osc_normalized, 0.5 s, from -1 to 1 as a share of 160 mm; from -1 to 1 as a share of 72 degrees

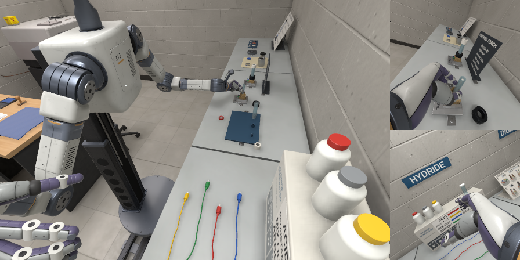R 262 -539 1272, 82 45 -35, 54 -82 21, 96, tips 15 -12 123, 21 106 124, 4 106 125, -13 107 122, -28 104 102. L 630 425 928, 82 8 -57, 6 -100 -5, 8, tips 15 -30 124, 16 -63 125, 7 -45 62, -10 -42 56, -22 -42 51. Base. Camera 464 -655 1513, -11 75 -65, 99 9 -6

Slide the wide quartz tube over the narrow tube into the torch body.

[0.000, 0.000, 0.000, 0.000, 0.000, 0.000, -1.00, 0.000, 0.000, 0.000, 0.000, 0.000, 0.000, 0.000, 0.000, 0.000, 0.000, 0.000, 0.000, 0.000, 0.000, 0.000, 0.000, 0.000, 0.000, 0.000, 0.000, 0.000, 0.53, 0.000, 0.045, 0.000, -0.006, -0.045, 0.000, 0.000, 0.013, 0.067, 0.001, 0.009, 0.055, 0.000, 0.011, 0.036, 0.000, 0.000, 0.000]
